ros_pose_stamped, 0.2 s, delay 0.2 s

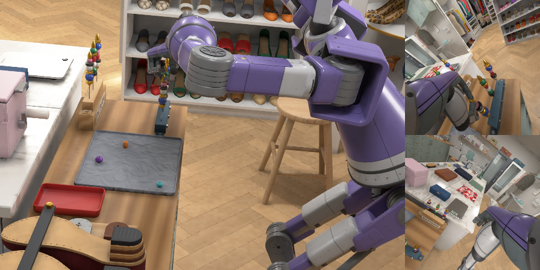R 516 -323 421, 0 0 -100, 100 0 0, 96, tips 15 -12 123, 21 106 124, 4 106 125, -13 107 122. L 506 -74 149, 3 -2 -100, -73 69 -3, 0, tips 18 -36 106, 19 -57 108, 7 -45 63, -10 -43 56. Base. Camera 343 1640 879, 2 -89 -46, -99 -7 9
right_pose: {position: {x: 0.5155, y: -0.3231, z: 0.4211}, orientation: {x: 0.707, y: 0.707, z: 0.000, w: 0.001}}
right_gripper: {position: 0.0960}
right_thumb: {thumb_x: 0.0150, thumb_y: -0.0120, thumb_z: 0.1231}
right_index: {index_x: 0.0211, index_y: 0.1056, index_z: 0.1242}
right_middle: {middle_x: 0.0039, middle_y: 0.1063, middle_z: 0.1253}
right_ring: {ring_x: -0.0125, ring_y: 0.1067, ring_z: 0.1216}
left_pose: {position: {x: 0.5064, y: -0.0741, z: 0.1494}, orientation: {x: -0.395, y: 0.918, z: -0.015, w: 0.008}}
left_gripper: {position: 0.0003}
left_thumb: {thumb_x: 0.0184, thumb_y: -0.0357, thumb_z: 0.1058}
left_index: {index_x: 0.0185, index_y: -0.0571, index_z: 0.1077}
left_middle: {middle_x: 0.0067, middle_y: -0.0450, middle_z: 0.0633}
left_ring: {ring_x: -0.0099, ring_y: -0.0429, ring_z: 0.0563}
base: {forward: 0.0000, left: 0.0000, turn_left: 0.000}

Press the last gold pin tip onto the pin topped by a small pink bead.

right_pose: {position: {x: 0.5167, y: -0.3236, z: 0.4206}, orientation: {x: 0.707, y: 0.707, z: 0.000, w: 0.000}}
left_pose: {position: {x: 0.5063, y: -0.0739, z: 0.1316}, orientation: {x: -0.395, y: 0.918, z: -0.011, w: 0.006}}
left_gripper: {position: 0.0002}
left_thumb: {thumb_x: 0.0214, thumb_y: -0.0616, thumb_z: 0.0868}
left_index: {index_x: 0.0247, index_y: -0.0318, index_z: 0.0867}
left_middle: {middle_x: 0.0068, middle_y: -0.0442, middle_z: 0.0630}
left_ring: {ring_x: -0.0099, ring_y: -0.0429, ring_z: 0.0553}
base: {forward: 0.0000, left: 0.0001, turn_left: 0.000}
